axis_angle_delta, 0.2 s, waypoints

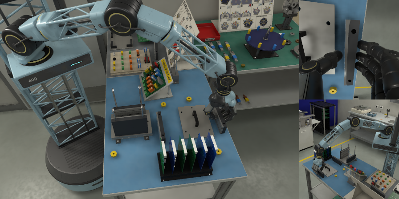R 677 646 47, 3 8 -100, 43 90 8, 30, tips 0 -28 176, 30 27 178, 0 25 178, -30 26 178. Base. Camera 1076 29 928, -58 33 -75, 53 85 -4

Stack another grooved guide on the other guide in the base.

gripper: 2.1; thumb: 0.0 0.5 0.0; index: 0.0 -0.4 0.0; middle: 0.0 -0.5 0.0; ring: 0.0 -0.5 0.0
base: 0.0 0.0 0.0
